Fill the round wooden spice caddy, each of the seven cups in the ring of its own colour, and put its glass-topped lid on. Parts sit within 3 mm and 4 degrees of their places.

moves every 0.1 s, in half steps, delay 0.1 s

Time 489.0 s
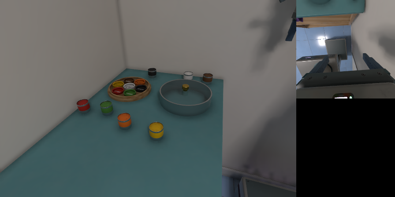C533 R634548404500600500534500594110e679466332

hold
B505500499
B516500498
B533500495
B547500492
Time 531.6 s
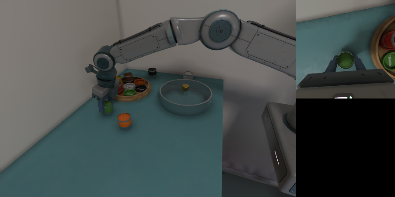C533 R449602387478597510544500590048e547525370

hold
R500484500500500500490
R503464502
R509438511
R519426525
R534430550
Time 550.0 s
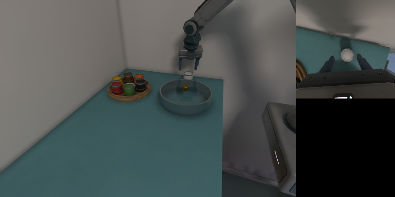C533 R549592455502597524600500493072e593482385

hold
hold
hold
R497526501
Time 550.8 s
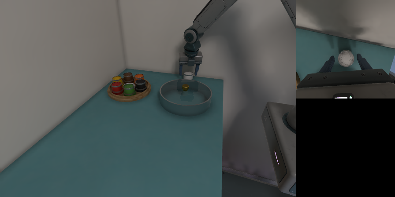C533 R549601455502597524600500493072e588486389

hold
hold
R501500498500500500469
hold
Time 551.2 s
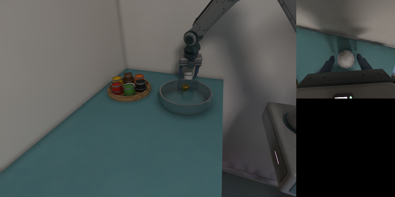C533 R549602455502597524600500493057e588486389

R500500500
hold
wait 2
R500478500500498500490
R496454499500496500500
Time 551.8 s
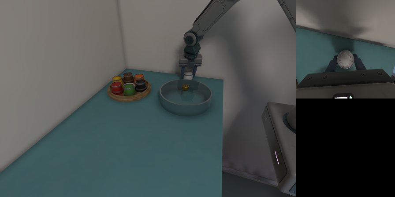C533 R549600455502597524600500493049e589486389

R476426496500488500500
R456414490500478500500
R425424483500472500500
R401446478500470500500
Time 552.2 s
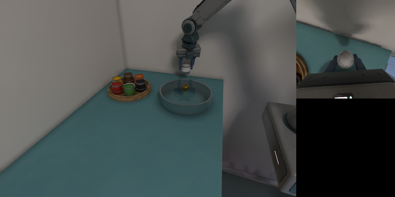C533 R541586453498597524600500506048e592482384

R384472474500470500500e469520506
R380488474500470500500
R380498474500470500500
R378500473500470500500
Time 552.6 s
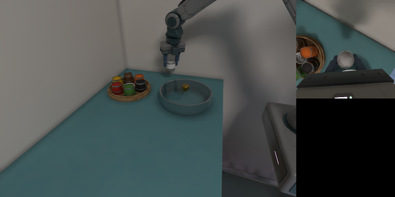C533 R514582447494597523596500529048e584487386

R377502471502470501500
R378500473502470501500
R378500473500470500500
R378502473499470502500
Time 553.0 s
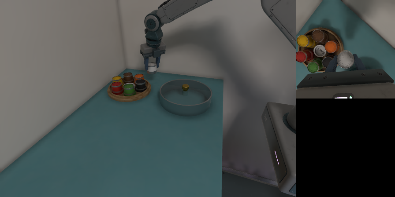C533 R493582441490597521589499546048e572498388

R383504473499470502500
R393506476502474501500
R416510481502482501500
R441512487
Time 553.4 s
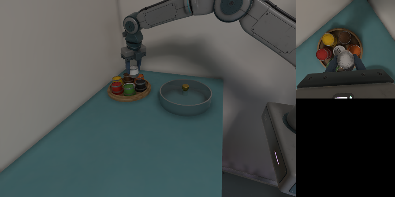C533 R470584436486597519579499562048e559514389

R473506494
R491502499
R500498500
hold
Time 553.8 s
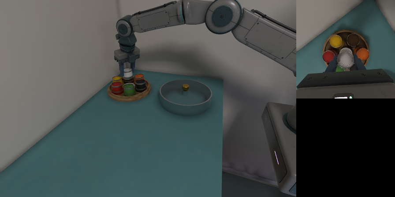C533 R468585435485597519579500562048e557518389

hold
R499526502
R501554503
R501566503
R500552500
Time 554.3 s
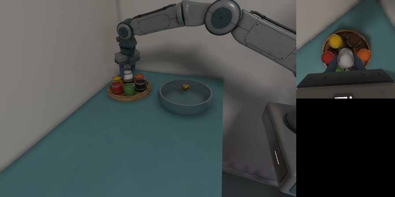C533 R468592436485597519579500561048e556521389

R500536500
R501526498500498500500
R500514500
hold
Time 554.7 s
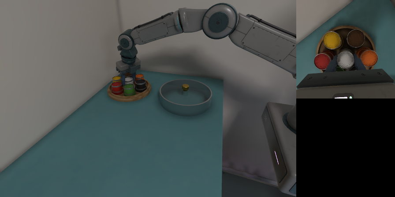C533 R468599436485597519578500562049e555522390

hold
R502502501500500500510
R502502501500500500508
hold
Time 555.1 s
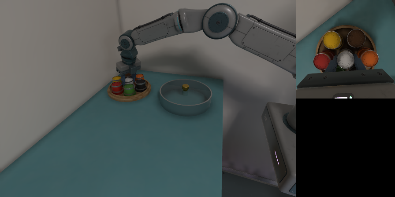C533 R468599436485597519578500562057e555522390

hold
R500490500
R500470500
R504450498
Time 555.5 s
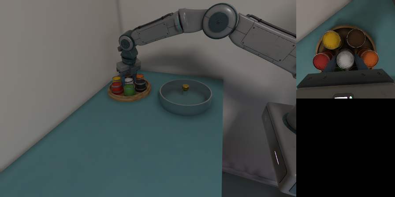C533 R468598436485597519578500562056e556521390

R512434493
R533436484500498500500
R566448470
R591466458500496500500
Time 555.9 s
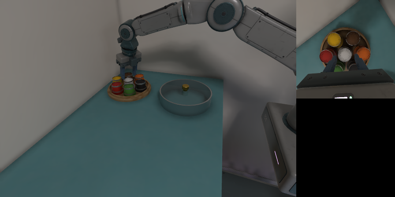C533 R472586434485597519578500563056e562509387

R603482452500494500500e582394476
R604494450498494499500
R606500451498494499500
R606500451498494499500
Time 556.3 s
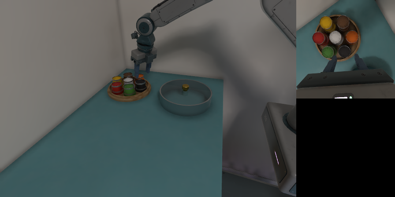C533 R495583423483597518575501566056e579489381

R607500450499494497500
R604500450499494497500
R604500450498494499500
R603502452498494499500
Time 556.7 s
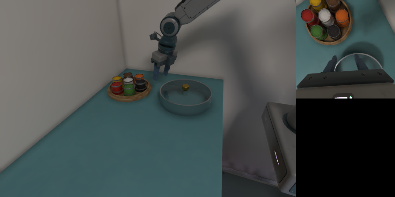C533 R516583414483597518572500569056e594477373

R599502454498496499500
R583500460500496500500
R562500472
R537500484
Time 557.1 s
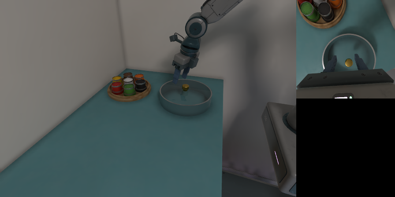C533 R532583406482597517570500571056e606471366

R514502493499500497500
R504500498
hold
hold
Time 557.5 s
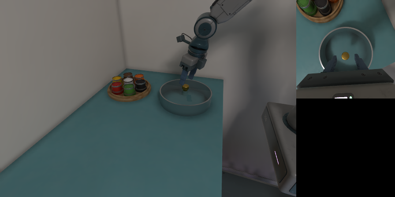C533 R536583405483597517570500571056e607470365

hold
R498520499
R497538498
R496546499
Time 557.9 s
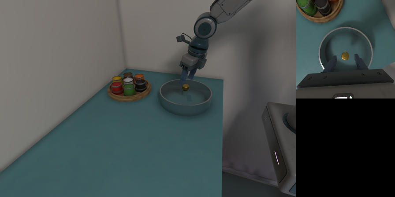C533 R536585405483597517570500571056e605471366

R497536501
R500522500
hold
hold
